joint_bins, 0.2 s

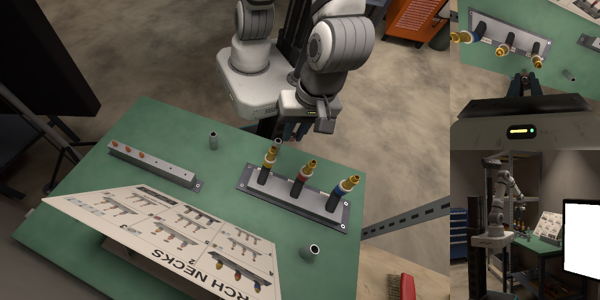R joints -80 14 116 -1 51 9, 134 431 212, 1 -1 -100, 95 -32 1, 19. Torso joints 515. Base. Camera 384 658 609, -18 -51 -84, -95 32 1

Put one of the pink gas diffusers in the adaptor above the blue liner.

112 142 107 127 134 122 0 128 128 128 128
